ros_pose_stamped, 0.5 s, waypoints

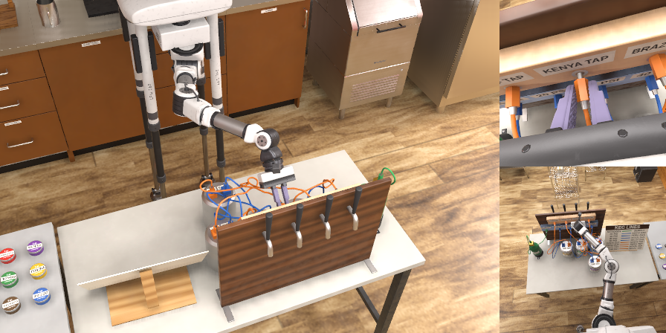R 1034 85 1111, 67 1 -74, 1 -100 -1, 17. Base. Camera 2066 -445 2450, -66 26 -71, 36 93 1
pose: {position: {x: 1.0339, y: 0.0847, z: 1.1109}, orientation: {x: -0.932, y: -0.001, z: -0.361, w: 0.004}}
gripper: {position: 0.0173}
base: {forward: 0.0000, left: 0.0000, turn_left: 0.000}

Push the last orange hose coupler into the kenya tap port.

pose: {position: {x: 1.0546, y: 0.0844, z: 1.1075}, orientation: {x: -0.927, y: -0.001, z: -0.374, w: 0.001}}
gripper: {position: 0.0005}
base: {forward: -0.0001, left: 0.0000, turn_left: 0.000}
